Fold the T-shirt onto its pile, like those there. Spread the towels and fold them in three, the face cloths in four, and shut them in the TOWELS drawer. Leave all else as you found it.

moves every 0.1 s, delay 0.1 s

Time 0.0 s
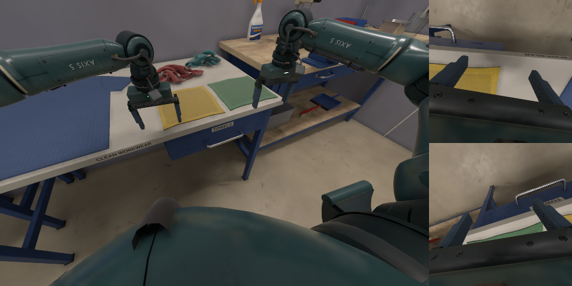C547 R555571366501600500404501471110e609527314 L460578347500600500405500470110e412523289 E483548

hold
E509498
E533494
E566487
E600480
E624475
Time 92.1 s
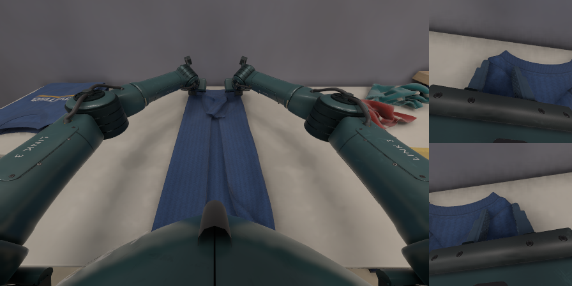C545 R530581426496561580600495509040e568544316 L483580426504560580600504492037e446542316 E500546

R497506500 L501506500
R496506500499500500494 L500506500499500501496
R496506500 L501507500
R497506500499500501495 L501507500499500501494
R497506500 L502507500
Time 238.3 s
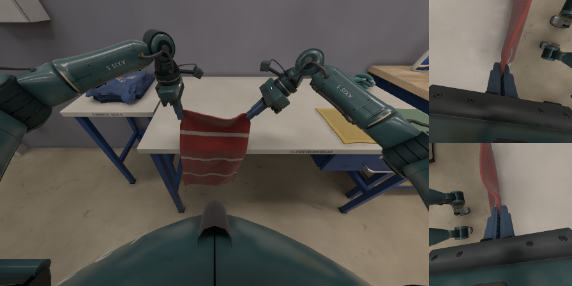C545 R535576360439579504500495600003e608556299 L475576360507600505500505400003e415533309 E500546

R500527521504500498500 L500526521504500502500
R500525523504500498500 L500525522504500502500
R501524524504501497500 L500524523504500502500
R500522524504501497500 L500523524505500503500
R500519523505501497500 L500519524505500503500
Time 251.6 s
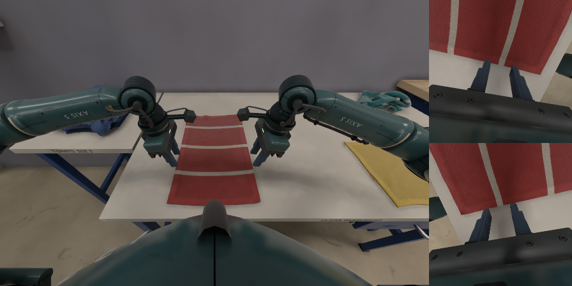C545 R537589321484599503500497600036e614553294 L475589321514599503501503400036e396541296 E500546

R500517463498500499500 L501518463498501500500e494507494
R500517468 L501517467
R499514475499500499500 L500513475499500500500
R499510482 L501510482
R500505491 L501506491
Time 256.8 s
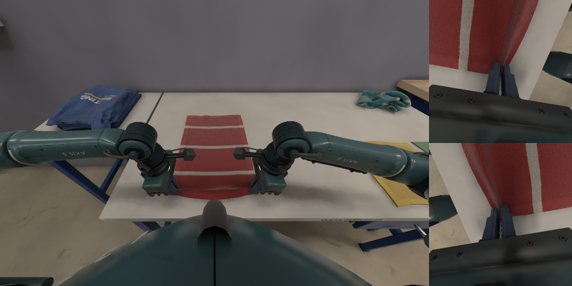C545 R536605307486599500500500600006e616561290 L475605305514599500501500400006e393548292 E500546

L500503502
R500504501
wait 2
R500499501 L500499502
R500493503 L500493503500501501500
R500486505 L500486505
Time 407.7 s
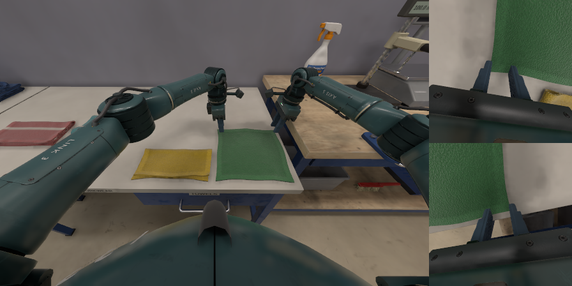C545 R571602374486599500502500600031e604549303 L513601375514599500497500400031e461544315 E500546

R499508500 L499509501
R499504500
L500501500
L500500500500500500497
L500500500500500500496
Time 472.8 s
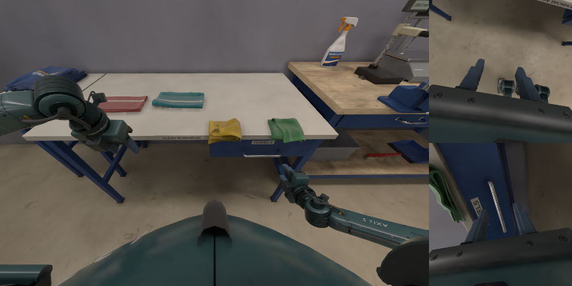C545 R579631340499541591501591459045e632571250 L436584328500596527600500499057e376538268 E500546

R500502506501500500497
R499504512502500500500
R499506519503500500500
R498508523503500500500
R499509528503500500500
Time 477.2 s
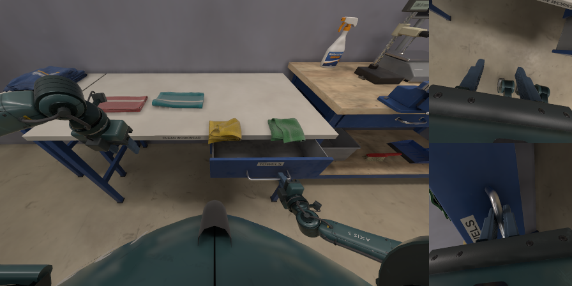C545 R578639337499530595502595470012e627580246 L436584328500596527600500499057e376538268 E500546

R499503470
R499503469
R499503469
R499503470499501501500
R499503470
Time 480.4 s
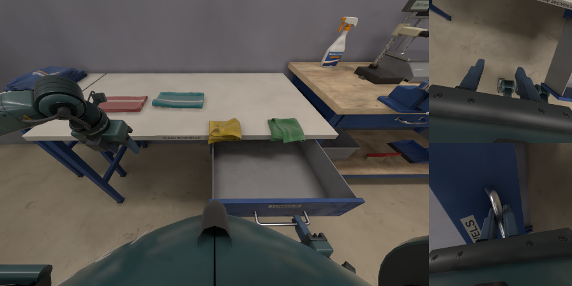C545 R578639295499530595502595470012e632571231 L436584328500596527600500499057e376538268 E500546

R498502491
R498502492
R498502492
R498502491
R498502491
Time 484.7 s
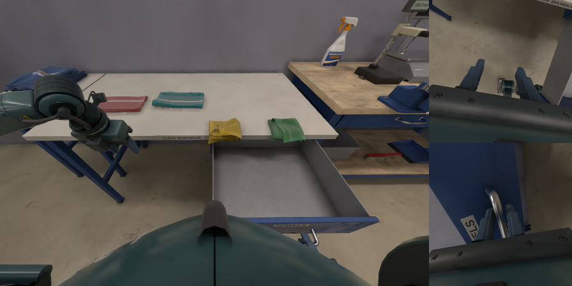C545 R578639281499530595502595470026e632569227 L436584328500596527600500499057e376538268 E500546

hold
hold
R500500500500500500504
hold
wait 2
R499500493499501502500
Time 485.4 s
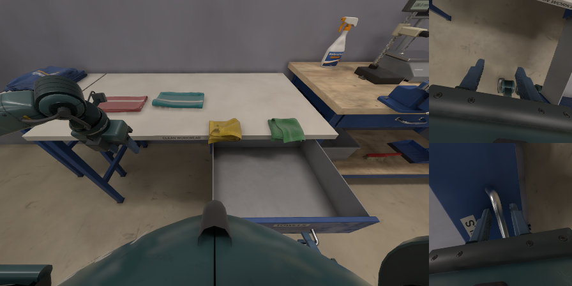C545 R578639281499530595502595470034e632569227 L436584328500596527600500499057e376538268 E500546

R499499485
R500495476499501502500
R505491474499500502503
R516485482500499501500
R528479494501498501504
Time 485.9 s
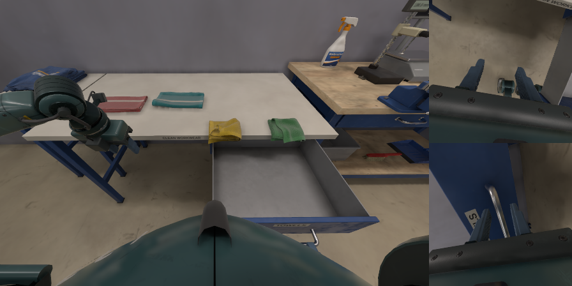C545 R579636272499532595498595468037e633567225 L436584328500596527600500499057e376538268 E500546

R534478500502497502500
R536479500502496501504
R534477501503497500500
R532474502502498500504
R528469505502499501500
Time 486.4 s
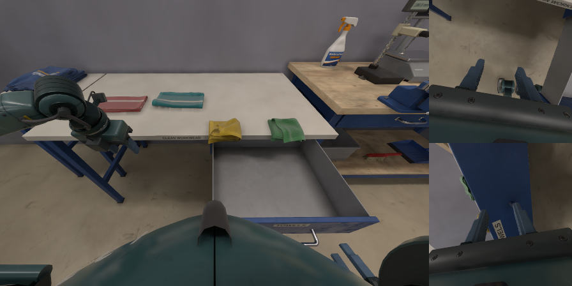C545 R596625270493529595499596471045e639547234 L436584328500596527600500499057e376538268 E500546

R524466510502500500503
R520466515502501500500
R518467520502501500505
R513471526502500500500
R508477531502500500505
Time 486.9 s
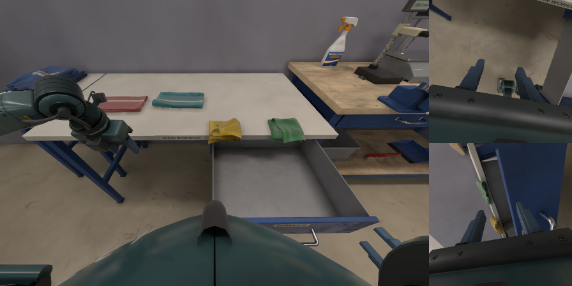C545 R608607277493526596498596473057e639526247 L436584328500596527600500499057e376538268 E500546

R501485536501501499500
R494491539500503499504
R489495540499504499500
R487497540499504499503
R486498539498504499500
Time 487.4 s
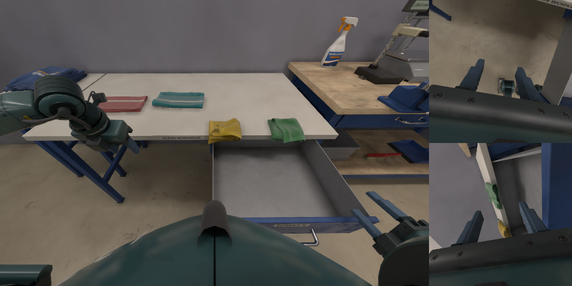C545 R608600296496526597498597474066e636515251 L436584328500596527600500499057e376538268 E500546

R485499539498505499500
R485499538498505499500
R485499538498505498500
R485500538498504498500
R484501538498504499500
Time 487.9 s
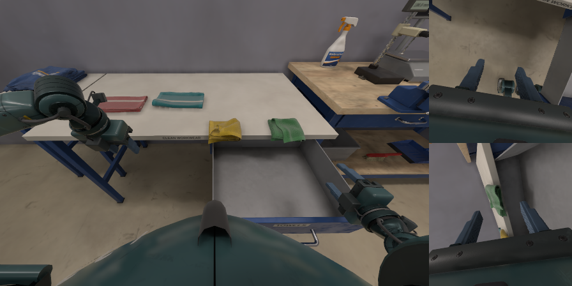C545 R601599318506528596498596472069e638523246 L436584328500596527600500499057e376538268 E500546

R484501538498505498500
R485501538498505498500
R485503537498505498500
R484504536498505498500
R483505534498505498500
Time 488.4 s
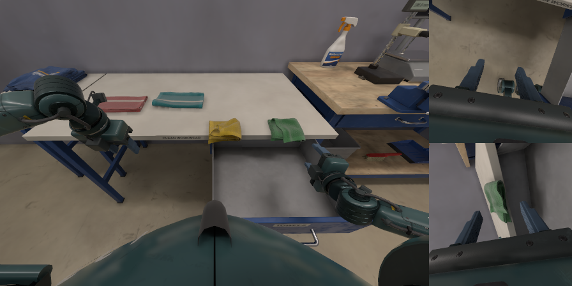C545 R592600338516532594498595468069e637558241 L436584328500596527600500499057e376538268 E500546

R484505530498504498500
R487504523498503499500
R491503516498502499500
R495502509
R498501503500501500500
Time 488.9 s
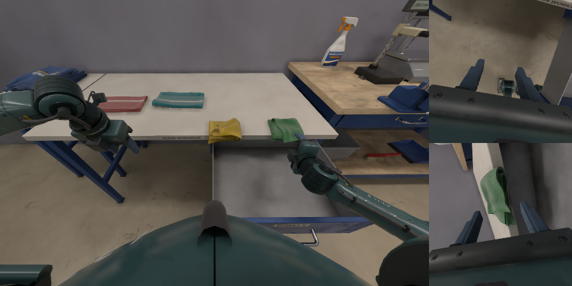C545 R585602353523534591499594465069e626580250 L436584328500596527600500499057e376538268 E500546

hold
hold
hold
hold
R502501504
R503502508
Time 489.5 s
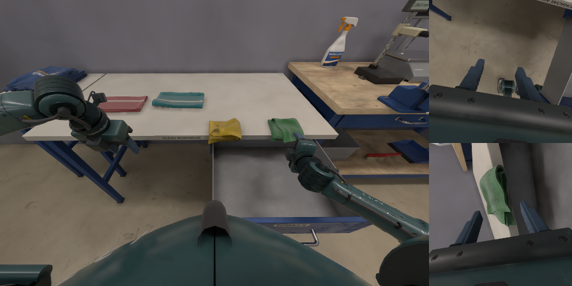C545 R584602354524534591498594465069e625582251 L436584328500596527600500499057e376538268 E500546

R503503513
R502504517500499499500
R503505521
R504505522501500499500
R504504521
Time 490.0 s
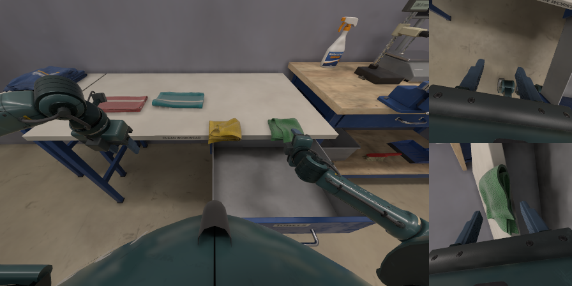C545 R586604362524534591499594465069e623584255 L436584328500596527600500499057e376538268 E500546

R504504519
R503504515500499500500
R502502510
R501501505
R500500502
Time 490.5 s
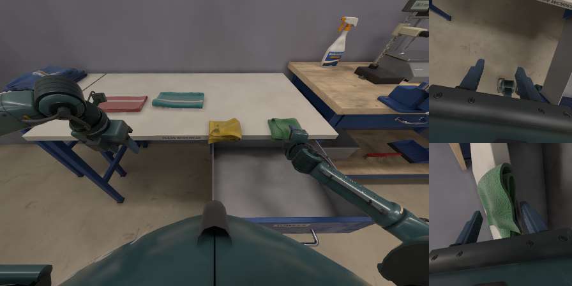C545 R588606370523533591500594466069e620586260 L436584328500596527600500499057e376538268 E500546

hold
R500500500500500500481
hold
hold
hold
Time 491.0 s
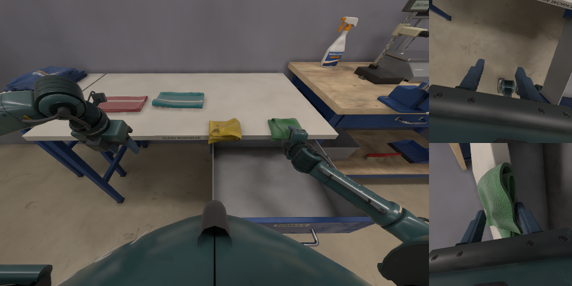C545 R587606371523533591500594466051e620586260 L436584328500596527600500499057e376538268 E500546

R500500500500500500480
hold
hold
hold
R500500500500500500490
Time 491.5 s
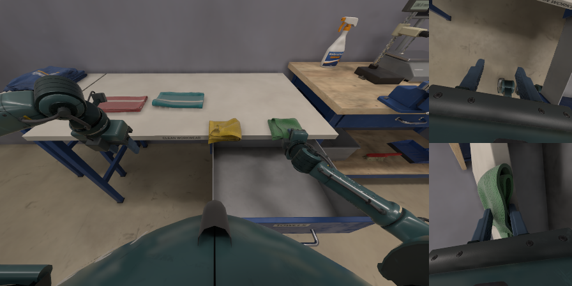C545 R587606371523533591500594466030e620586260 L436584328500596527600500499057e376538268 E500546

R500500500500500500490
R500500500500500500490
R500500500500500500490
R500500500500500500493
R500500500500500500493
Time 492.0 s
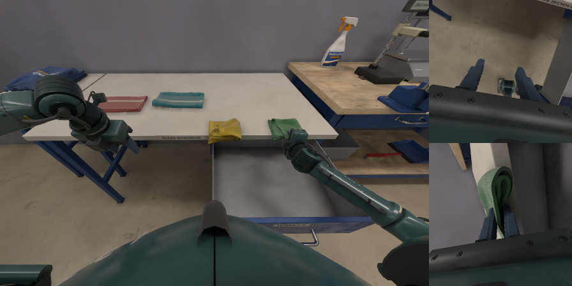C545 R587606371523533591500594466011e620586260 L436584328500596527600500499057e376538268 E500546

R500500500500500500495
R500500500500500500495
R500500500500500499495
hold
R500500501500500500500
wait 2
R500495499
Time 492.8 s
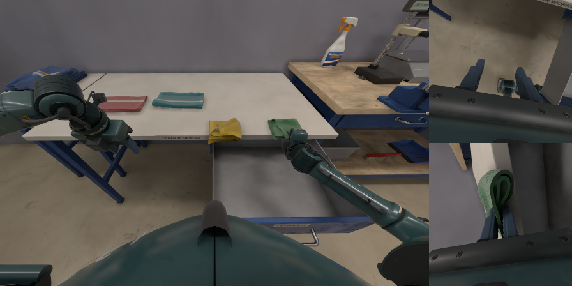C545 R587606371523533591500594466010e619586260 L436584328500596527600500499057e376538268 E500546

R501489498499500500500
R502482497498500500500
R503478494497500500500
R507477487496500500500
R511480480494499500500
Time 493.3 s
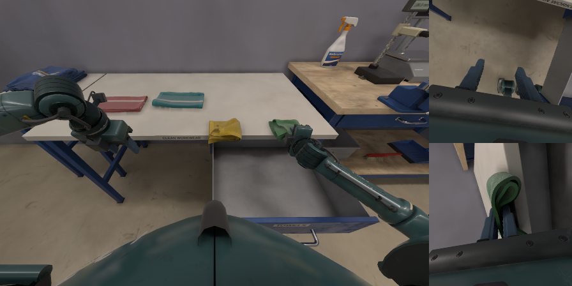C545 R588599369524535591500593464010e622582260 L436584328500596527600500499057e376538268 E500546

R514485475494499499500
R516490472494500499500
R517497472493500500500
R518503474493500500500
R518512477494500500500
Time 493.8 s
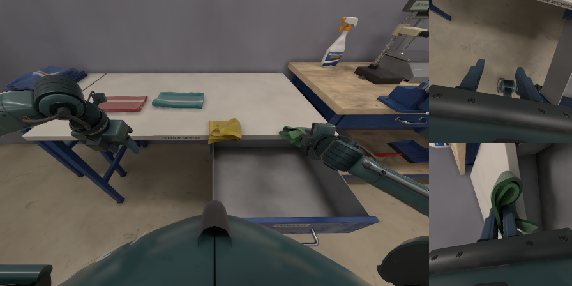C545 R596592356523545586501589454010e633567252 L436584328500596527600500499057e376538268 E500546

R517519480495500500500
R515525486496500500500
R512529492496500500500
R507530497496501500500
R504527499497501500500
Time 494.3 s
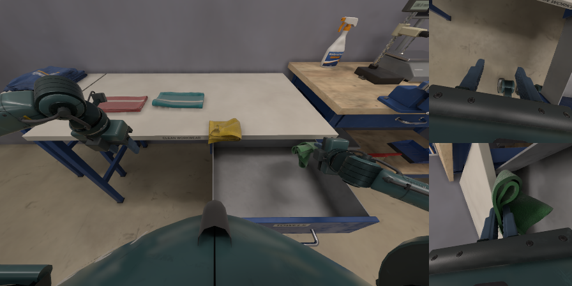C545 R605602347523552583501585447010e638555245 L436584328500596527600500499057e376538268 E500546

R502522500498500500500
R501515500
R500508500499500500500
hold
R500500500
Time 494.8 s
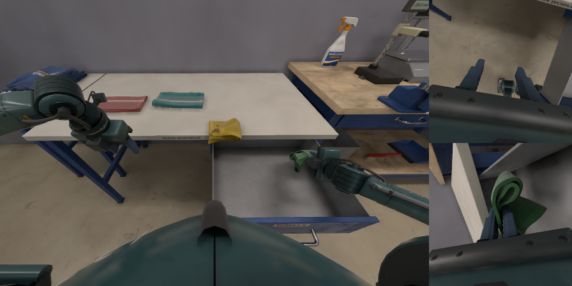C545 R606613347523554581500583444010e636561245 L436584328500596527600500499057e376538268 E500546

hold
hold
hold
hold
hold
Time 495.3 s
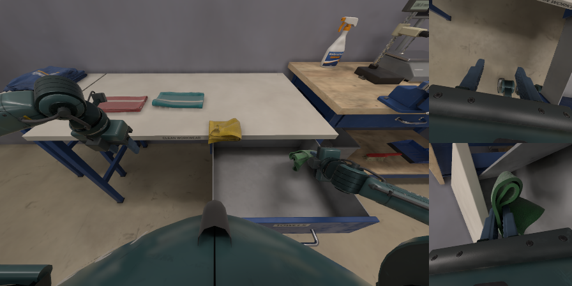C545 R606613347523554581500583444010e636561245 L436584328500596527600500499057e376538268 E500546

hold
hold
hold
hold
hold
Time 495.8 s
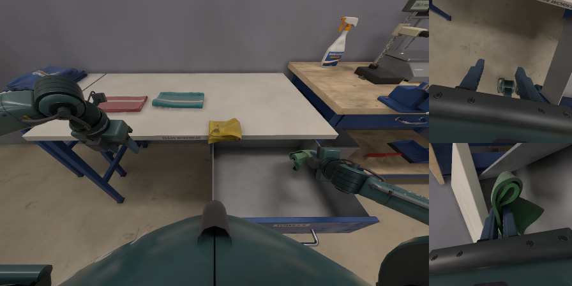C545 R606613347523554581500583444010e636561245 L436584328500596527600500499057e376538268 E500546

hold
hold
hold
hold
R497500501
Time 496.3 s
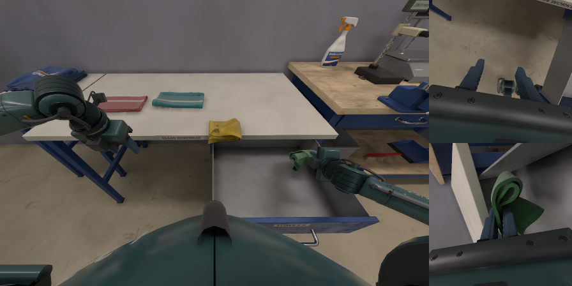C545 R606613347523554581500583444010e636561245 L436584328500596527600500499057e376538268 E500546

R494500503
R489501505500500500500
R487501507501500500500
R484501509
R483502509501500500500
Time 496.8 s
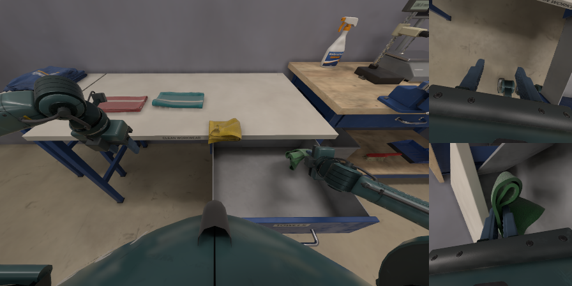C545 R601613349523553581500583445010e634567246 L436584328500596527600500499057e376538268 E500546

R482503509501500500500
R482503510501500500500
R483503511
R483504510
R483504510
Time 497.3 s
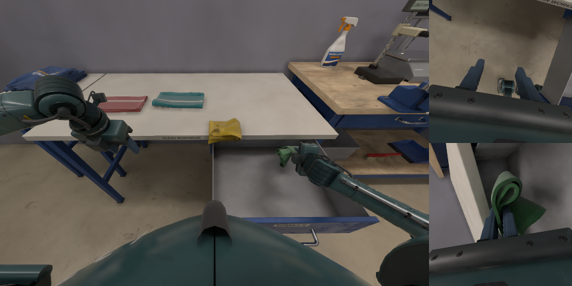C545 R592614354523552582500584446010e628578252 L436584328500596527600500499057e376538268 E500546

R484505511
R484506511500500500500
R485506511
R487509509
R490512507
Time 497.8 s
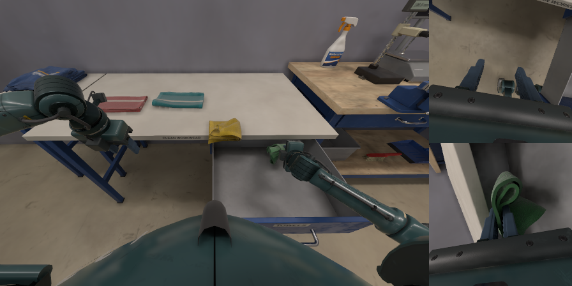C545 R583617360523552582501585447010e620586258 L436584328500596527600500499057e376538268 E500546

R499514502
R508515496499500500500
R514515493498500500500
R515513493498500500500
R515512493497500500500
